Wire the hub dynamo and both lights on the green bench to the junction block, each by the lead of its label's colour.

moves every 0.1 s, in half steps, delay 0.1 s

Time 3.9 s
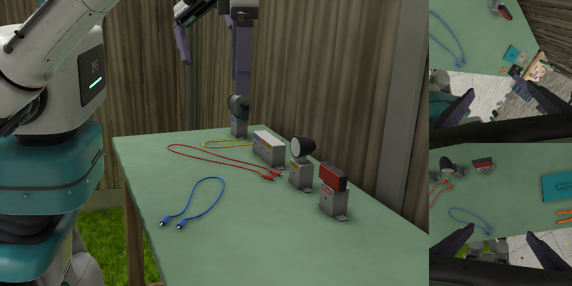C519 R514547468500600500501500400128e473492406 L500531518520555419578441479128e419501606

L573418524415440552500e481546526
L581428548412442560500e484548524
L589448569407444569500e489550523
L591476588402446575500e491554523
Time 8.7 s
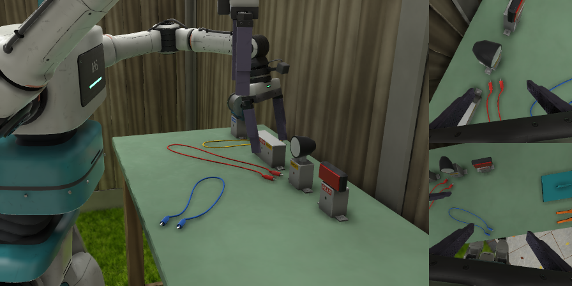C519 R514546468500600500501500400128e473492406 L541604547519597485438500421128e467538600

L500544500500502500460
L501546498
L501548498500500500460
L500548500498500499460
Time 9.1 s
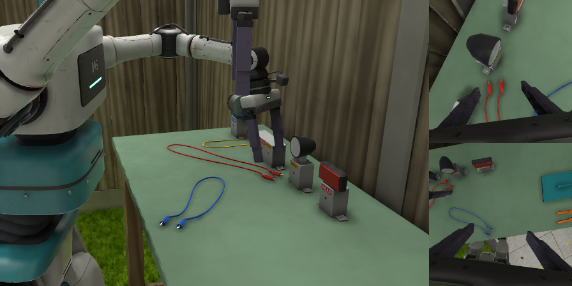C519 R514546468500600500501500400128e473492406 L541613547519597485438500422090e467542600

L500546500498500499460
L500542500
L500538500e507508495
L500534500
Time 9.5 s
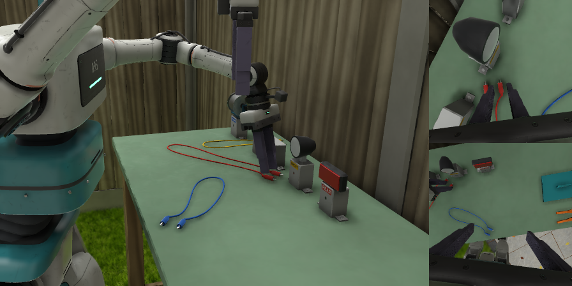C519 R514546468500600500501500400128e473492406 L541623547519597484438500422031e467546599

L500518500
hold
hold
L500500500500500500469
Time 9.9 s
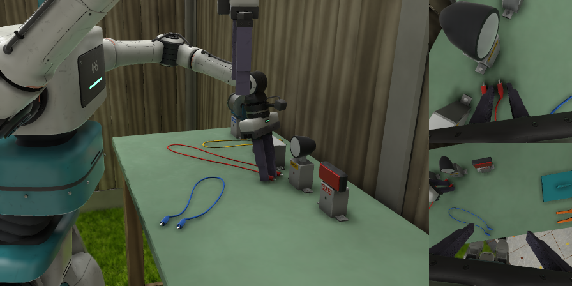C519 R514546468500600500501500400128e473492406 L541628547519597485438500422031e468547599

hold
hold
hold
hold
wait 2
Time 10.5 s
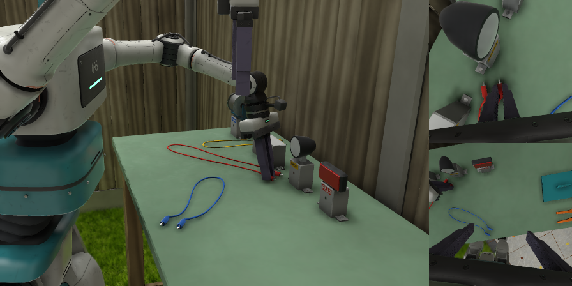C519 R514546468500600500501500400128e473492406 L541628547519597484438500422011e468547599

hold
L500476500
L500452496500498500500
L506440478502488501500
L514442456502476501500
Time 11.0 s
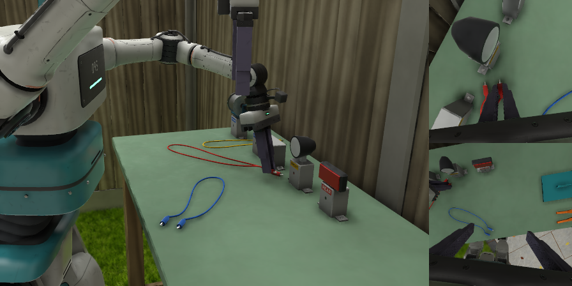C519 R514546468500600500501500400128e473492406 L541621546519597485440500420011e467545599

L524462427500462500500
L530486404500450500500e563482428
L534500392500442500500
L533502389500440500500
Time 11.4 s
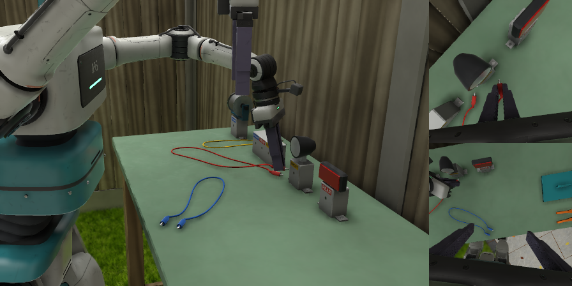C519 R514546468500600500501500400128e473492406 L547614528523597492468500405011e477541589

L533504389499440497500
L532504391499442497500e549500379
L531506402498446499500e536500378
L531510417499454497500
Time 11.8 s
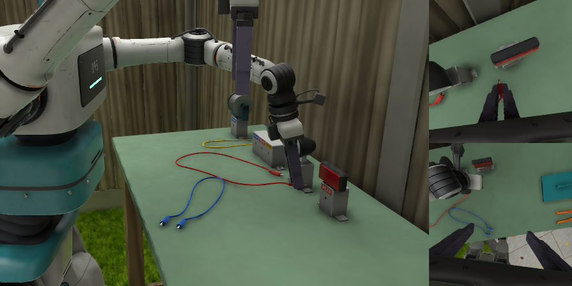C519 R514546468500600500501500400128e473492406 L554615504524597503513500401011e491540563

L529518449499472497500
L525524481498488499500
L516516499
hold
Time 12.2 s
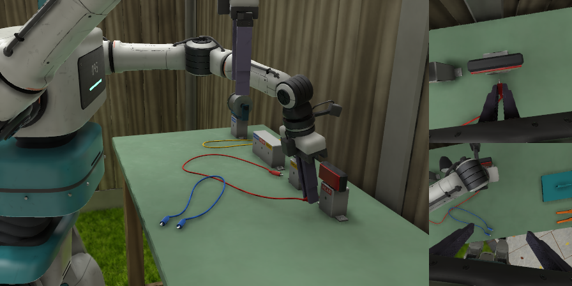C519 R514546468500600500501500400128e473492406 L560619495523597507531500405011e494544544

L500500500501500498500
hold
hold
L506500501
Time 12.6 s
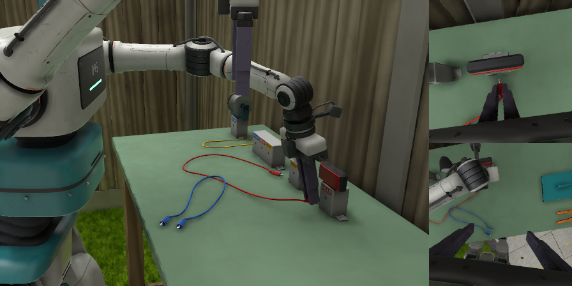C519 R514546468500600500501500400128e473492406 L560619495524597508531500405011e494544544

L511500501
L513500502
L513500504
L513500506
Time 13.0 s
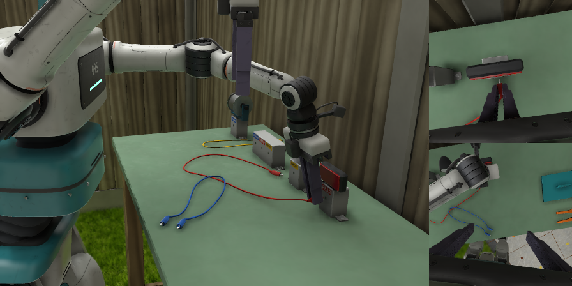C519 R514546468500600500501500400128e473492406 L563619495523597508531500405011e494545542

L513500504
L515500505
L519500507502500496500
L523502507
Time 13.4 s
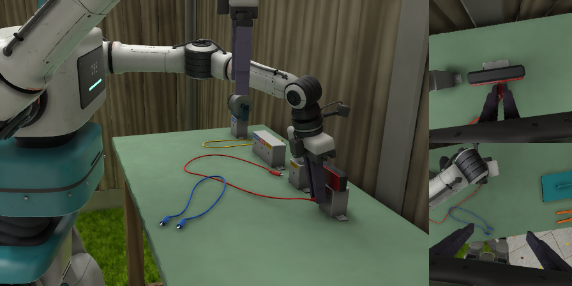C519 R513546468500600500501500400128e473492406 L564619496522597508531500405011e494545541

L525502508501500494500
L520502505501502494500
hold
L519502507501500494500
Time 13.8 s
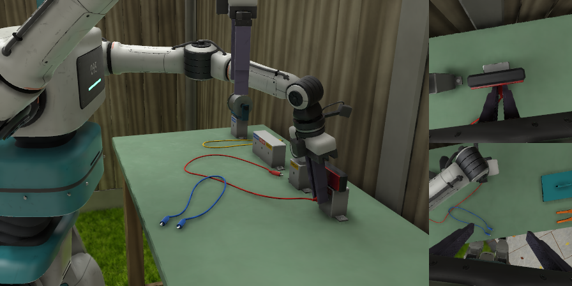C519 R513546468500600500501500400128e473492406 L565619496523597508531501405011e494546539

hold
L517502506
L512500503500500496500
L504500500498500499500
L500500500
L496500498
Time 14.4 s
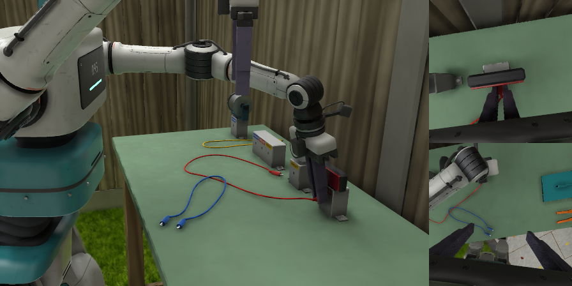C519 R514546468500600500501500400128e473492406 L565619496523597508531500405011e494545540

hold
hold
L498500499499500502520
L500500500
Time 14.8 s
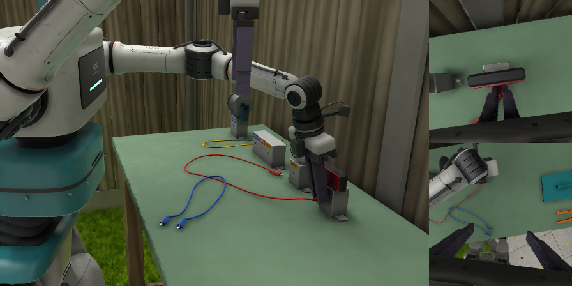C519 R514546468500600500501500400128e473492406 L565619496523597507531500405011e494545541

hold
hold
hold
hold
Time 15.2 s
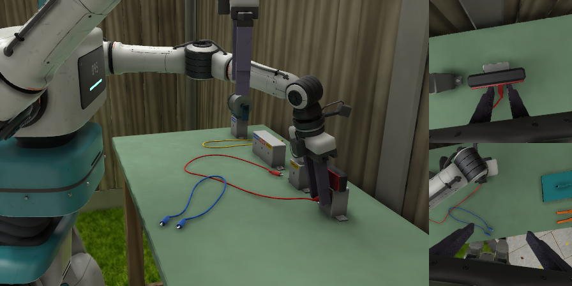C519 R514546468500600500501500400128e473492406 L565619496523597507531500405031e494545541

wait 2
L495478497
L487456498500502500500
L474446517500510500500
L457448539500522500500e490460586
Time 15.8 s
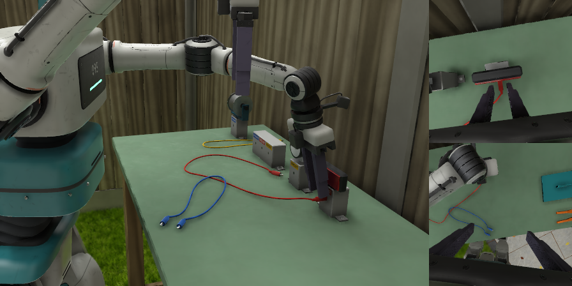C519 R514546468500600500501500400128e473492406 L563613496523597507529500404031e494543543

L439466564500536500500e475464621
L425486584502546501500
L432498596501550503500
L449506602501552503500
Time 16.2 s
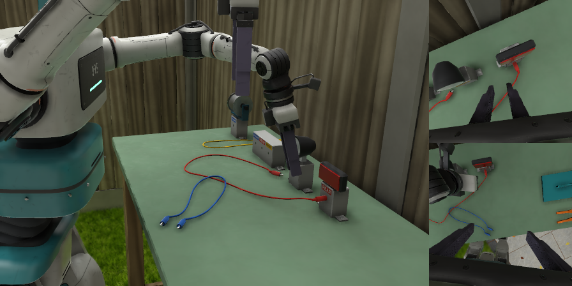C519 R514547468500600500501500400128e473493406 L550607511526597500500500400031e489536567

L471516608501552503500
L491524616501552503500e440514584
L513528621499550502500
L523530619499548502500
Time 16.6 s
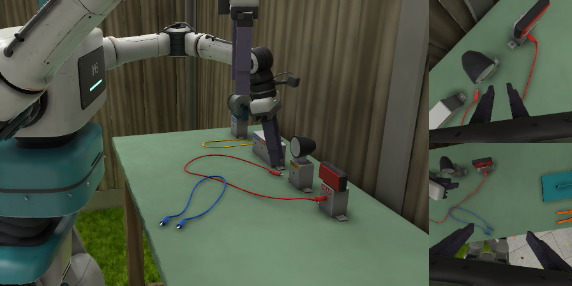C519 R514546468500600500501500400128e473493406 L545610536523597491461500408031e475539591

L513524593502538501500
L502512561503526499500
L497504530503514499500
hold
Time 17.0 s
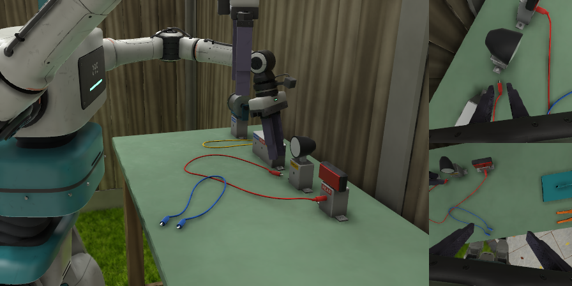C519 R514546468500600500501500400128e473492406 L547615554520597485439500420031e468543599

hold
L501500498500500500500
L500500500
hold
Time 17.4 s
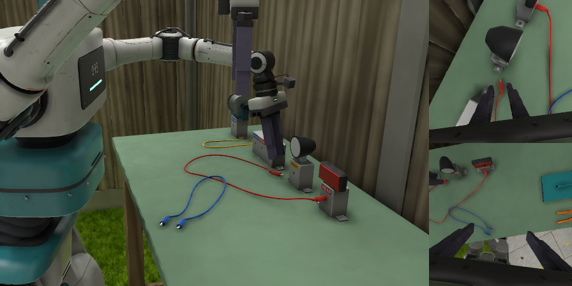C519 R514546468500600500501500400128e473492406 L547615555519597485439500421031e468544599

L500502500
L500516500
L500534500500502500500
L500544500
L500546500
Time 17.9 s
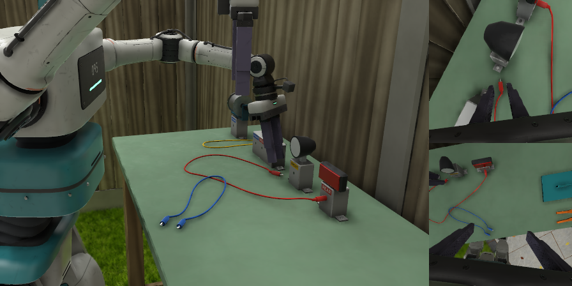C519 R514546468500600500501500400128e473492406 L547618555519597485438500421031e468545599

L500540500e507510495
L500530500
L500516500500500500500
hold
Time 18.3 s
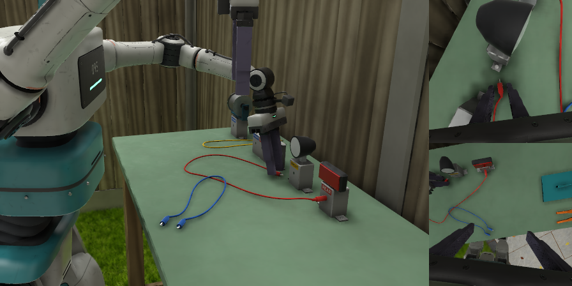C519 R514546468500600500501500400128e473492406 L547627555519597485438500422031e468548598

hold
L500498500500500500469
hold
hold
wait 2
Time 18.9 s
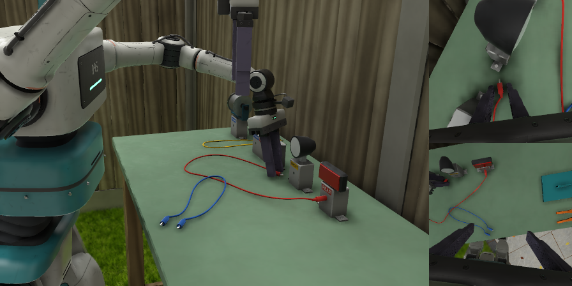C519 R514546468500600500501500400128e473492406 L547628555519597485438500422031e469548598

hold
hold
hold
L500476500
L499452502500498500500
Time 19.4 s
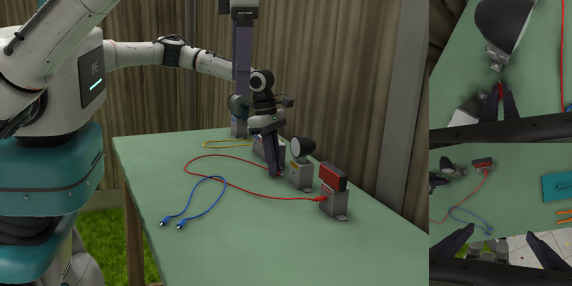C519 R514546468500600500501500400128e473492406 L547628555519597485438500422011e469548598

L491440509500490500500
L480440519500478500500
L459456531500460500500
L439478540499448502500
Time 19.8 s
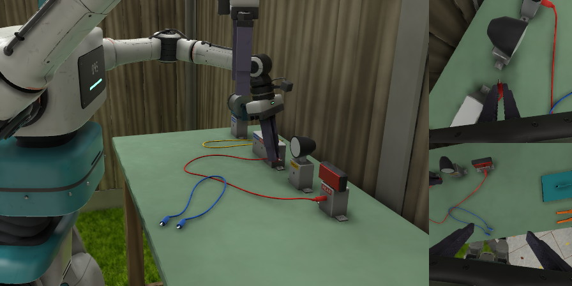C519 R514547468500600500501500400128e473492406 L545616557521597487445500416012e465544601

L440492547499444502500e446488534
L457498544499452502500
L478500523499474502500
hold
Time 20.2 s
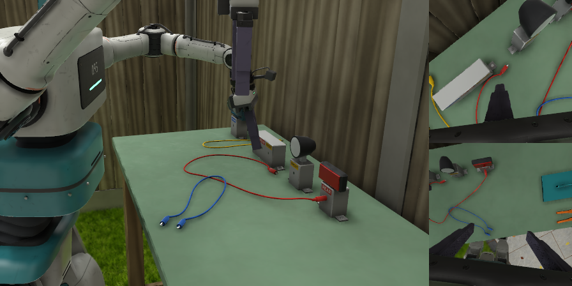C519 R514547468500600500501500400128e473492406 L533612566524597495482500402000e453542609

hold
L500500500500500500500 B500500498
B500500488
B500500472
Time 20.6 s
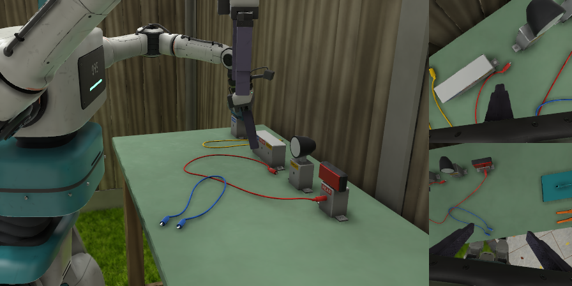C519 R514546468500600500500500400128e472492406 L533612567524597496485500401000e453542609

L502500496 B500500462
R500500496 B500500464
B500500479
hold
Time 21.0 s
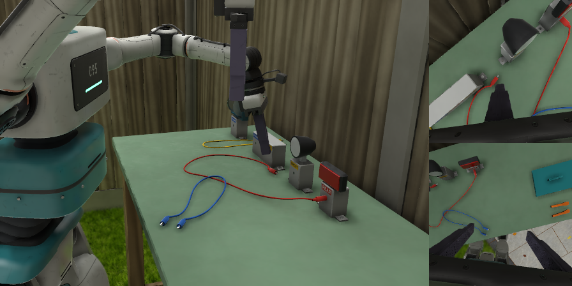C519 R512547456500600500491500400128e465492399 L541612553523597494475500403000e466542604

R500500504 L498500504
R501500503
hold
hold
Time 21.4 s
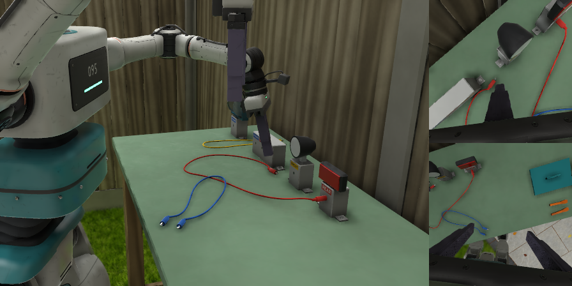C519 R512546456500600500490500401128e464492399 L541612553523597494474500403000e466542603

hold
hold
B500500503
B500500510
B500500519
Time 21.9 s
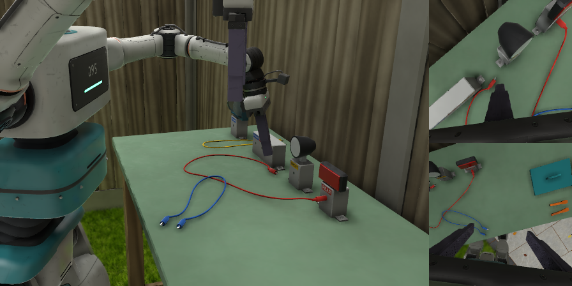C519 R512546456500600500490500400128e464492399 L541612553524597494475500403000e466542604

B500500529
L499500502 B500500539
R501500503 B500500547
L499500502 B500500554
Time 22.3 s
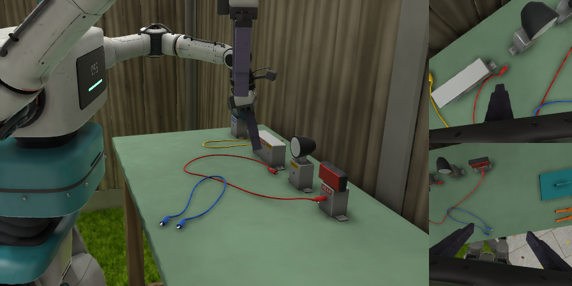C519 R514546467500600500500500400128e471492405 L532612567524597496485500401000e455542609

R499500502 L499500502 B500500561
B500500567
B500500571
B500500574
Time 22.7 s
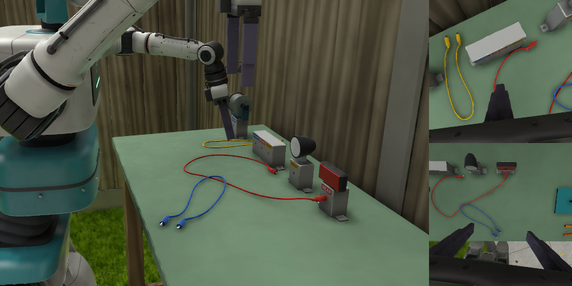C519 R514546489500600500520500402128e484492419 L513612591524597501504500400000e430542616

B500500577
L497500501 B500500578
B500500577
L500500500 B500500576
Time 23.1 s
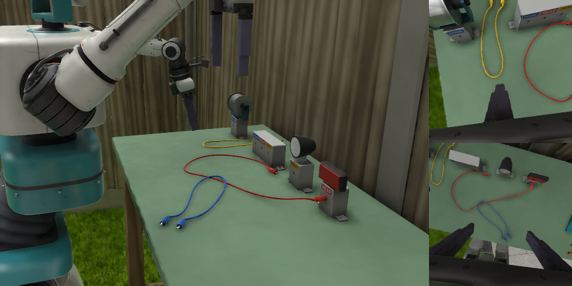C519 R509546516500600500543500410128e496492439 L483612613524597507528500404000e397542618

R500500500 B500500574
B500500569
B500500564
B500500558
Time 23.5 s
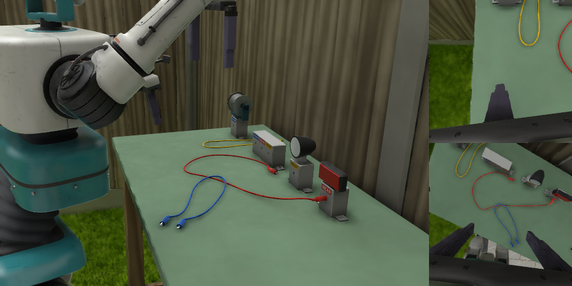C519 R498546538500600500562500421128e503492462 L452612628522597512549500413000e366542613

B500500551
B500500544
R501500498 L503500499 B500500535
B500500526
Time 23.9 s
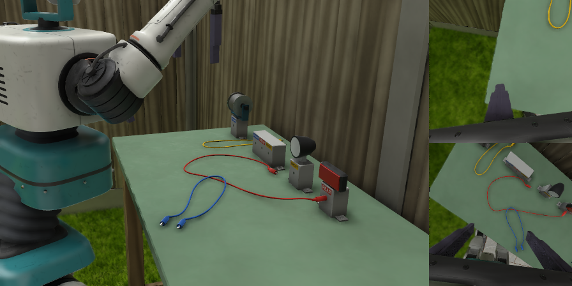C519 R488546552500600500573500432128e505492478 L429612633520597515562500421000e345542605

B500500516
R503500499 L503500499 B500500507
hold
hold
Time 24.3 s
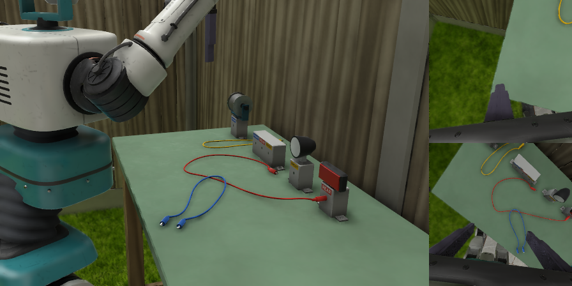C519 R485546555500600500576500435128e505492484 L423612634519597516565500424000e338542601

hold
hold
B500500498
B500500492
B500500483
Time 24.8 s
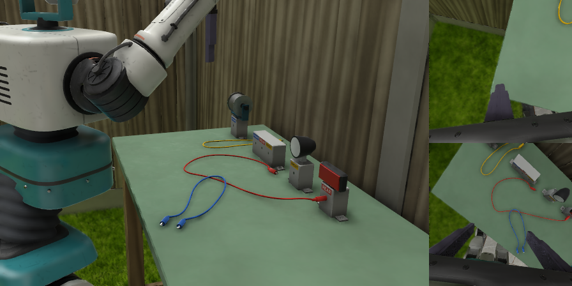C519 R486546555500600500576500435128e505492483 L423612634519597516565500424000e339542602

B500500472
R503500499 L503500499 B500500463
B500500454
R501500498 B500500447
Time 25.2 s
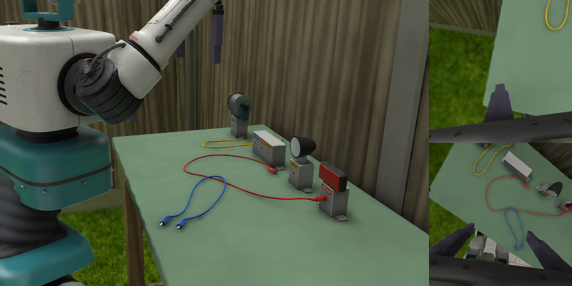C519 R492546548500600500570500429128e505492475 L436612632520597514558500419000e349542607

B500500440
L503500499 B500500434
B500500429
R501500498 B500500426
